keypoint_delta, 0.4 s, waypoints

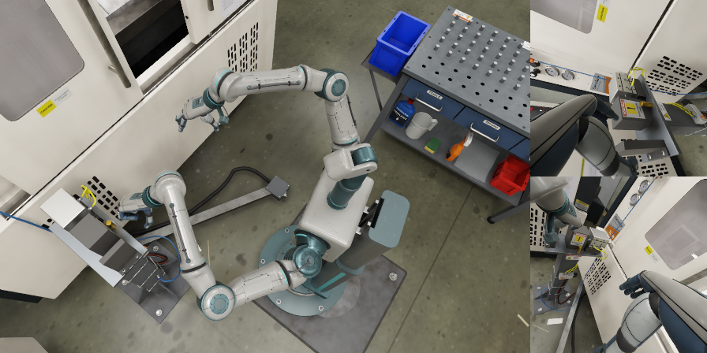R -178 903 600, 0 100 0, -100 0 0, 93, tips 15 -10 122, 21 103 119, 4 105 123, -13 105 119, -28 101 98. L -364 997 318, -23 85 -47, 94 8 -32, 42, tips 15 -6 122, 16 -89 122, 6 -36 87, -8 -32 78, -18 -32 70. Camera 2066, 4 90 43, 100 -4 0

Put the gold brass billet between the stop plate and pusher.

R500500500500500500500500500 L464547586443462468488466466t501486500i501524501m500501496r500501496l501500497
